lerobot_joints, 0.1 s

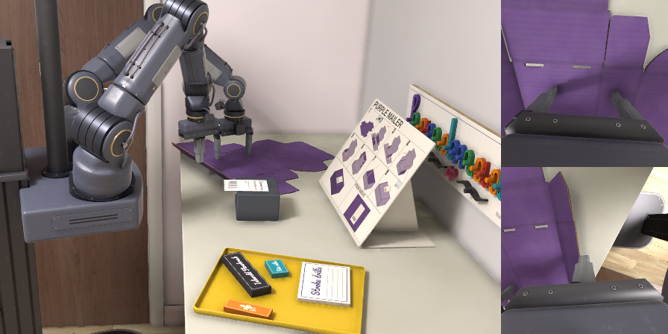R joints -35 50 7 102 -34 45 -33, 379 66 914, 5 0 -100, -98 -18 -5, 0. L joints 11 52 15 85 -42 52 -54, 540 208 865, 0 0 -100, 99 16 0, 104. Torso joints 550. Base. Camera -141 -1544 1518, 37 86 -35, 93 -38 4
{"right_j1.pos": -35.0, "right_j2.pos": 50.4, "right_j3.pos": 7.5, "right_j4.pos": 101.9, "right_j5.pos": -33.8, "right_j6.pos": 44.5, "right_j7.pos": -32.7, "right_grip.pos": 0, "left_j1.pos": 10.9, "left_j2.pos": 52.0, "left_j3.pos": 15.0, "left_j4.pos": 84.8, "left_j5.pos": -42.2, "left_j6.pos": 52.0, "left_j7.pos": -53.6, "left_grip.pos": 95, "t1.pos": 550.2, "forward.pos": 0.0, "left.pos": 0.0, "turn_left.pos": 0.0}

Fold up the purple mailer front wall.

{"right_j1.pos": -30.8, "right_j2.pos": 53.2, "right_j3.pos": 10.0, "right_j4.pos": 93.1, "right_j5.pos": -30.8, "right_j6.pos": 51.4, "right_j7.pos": -39.3, "right_grip.pos": 0, "left_j1.pos": 11.0, "left_j2.pos": 52.9, "left_j3.pos": 14.4, "left_j4.pos": 85.7, "left_j5.pos": -43.0, "left_j6.pos": 50.3, "left_j7.pos": -53.2, "left_grip.pos": 95, "t1.pos": 548.9, "forward.pos": -0.2, "left.pos": 0.0, "turn_left.pos": 0.0}
